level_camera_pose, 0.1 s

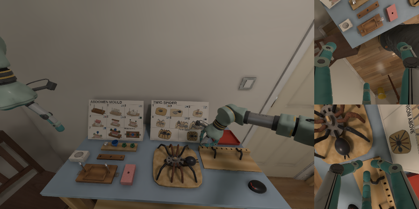R 273 506 424, -25 96 10, 78 14 61, 23, tips 0 -19 146, 17 10 146, -17 10 146. L -395 233 256, 0 100 0, 100 0 -1, 142, tips 0 82 147, 71 -41 147, -71 -41 147. Base. Camera 629, 0 50 87, 100 0 0
R568626356475596510578514561023t500500500i500500500m500500500 L401558314500600500600500499142t500500500i500500500m500500500 B500500500

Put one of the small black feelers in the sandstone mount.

R582630355488596526597506524023
